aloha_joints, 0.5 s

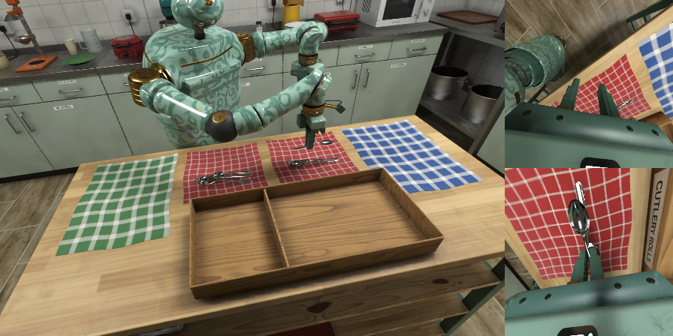R joints 91 1 -67 69 120 -134 63, 561 16 88, -1 1 -100, 76 -65 -2, 6. L joints 111 52 -81 122 145 -123 23, 430 209 160, 0 0 -100, 100 -3 0, 34. Torso joints 226. Base. Camera 896 -669 606, -51 58 -63, 78 62 -6
[1.930, 0.907, -1.422, 2.137, 2.528, -2.155, 0.406, 0.31, 1.587, 0.020, -1.173, 1.200, 2.102, -2.341, 1.097, 0.05, 0.226, 0.000, 0.000, 0.000]

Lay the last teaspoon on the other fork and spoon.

[1.929, 0.907, -1.421, 2.137, 2.528, -2.154, 0.406, 0.31, 1.482, -0.113, -1.151, 1.023, 1.841, -2.191, 0.913, 0.00, 0.226, 0.000, 0.000, 0.000]
